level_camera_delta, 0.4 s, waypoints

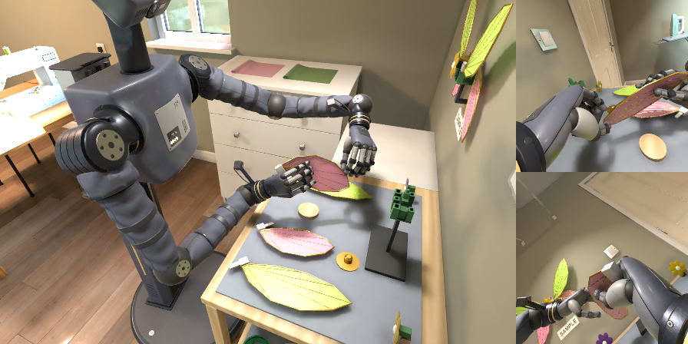R 119 499 691, 89 -32 33, 14 -50 -85, 0, tips 15 37 124, 21 52 125, 4 51 125, -12 48 121, -27 85 109. L 238 525 701, -36 84 -40, -13 37 92, 22, tips 15 -29 124, 21 -66 125, 4 -67 125, -13 -68 122, -27 -70 109. Base. Camera 1500, -2 60 80, 100 4 0

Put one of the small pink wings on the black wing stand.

R500500500t499514495i499492497m500497498r500497498l500499500 L484536484501499500503t500503500i500499501m500500500r500500500l500499500 B500500500
